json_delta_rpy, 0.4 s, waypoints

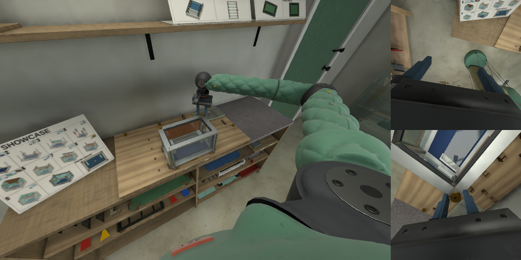R 703 -372 1050, 0 1 -100, 63 78 0, 34. L 496 602 1434, 0 0 -100, 0 -100 0, 110. Base. Head -27 43. Camera 133 -36 1537, 64 -33 -69, -45 -89 0

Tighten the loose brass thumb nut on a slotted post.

{"right": {"position": {"x": 0.0, "y": -0.2, "z": 0.2}, "rotation": {"roll": -0.2, "pitch": 0.0, "yaw": -51.1}, "grip": 0.00}, "left": {"position": {"x": -0.6, "y": -0.6, "z": 0.7}, "rotation": {"roll": 0.1, "pitch": -0.1, "yaw": 0.0}}, "base": {"forward": 0.1, "left": -0.2, "turn_left": 0.0}, "head": {"pan": 0.1, "tilt": 0.0}}
